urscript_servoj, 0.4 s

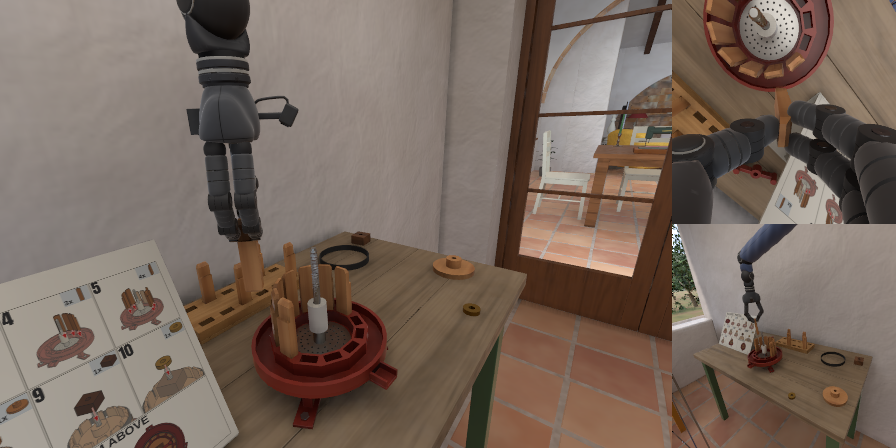R joints 97 42 -114 113 -70 -3 46, 681 -228 286, 1 0 -100, -40 92 -1, 3, tips 0 -14 176, 15 12 178, -15 11 178. Torso joints 930. Base. Camera 427 132 418, 30 -90 -31, -95 -30 -5
servoj([1.6982, 0.7389, -1.9972, 1.9776, -1.2212, -0.0605, 0.8001])
rq_move(249)
set_thumb([0.000, -0.014, 0.176])
set_index([0.015, 0.012, 0.178])
set_middle([-0.015, 0.011, 0.178])
set_torso([0.930])
set_base([0.000, 0.000, 0.0000])

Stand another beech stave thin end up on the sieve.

servoj([1.6487, 0.7573, -2.0092, 2.1114, -1.2257, -0.1532, 1.1661])
rq_move(255)
set_thumb([0.000, -0.002, 0.171])
set_index([0.015, 0.004, 0.174])
set_middle([-0.015, 0.000, 0.173])
set_torso([0.929])
set_base([0.000, 0.000, 0.0001])
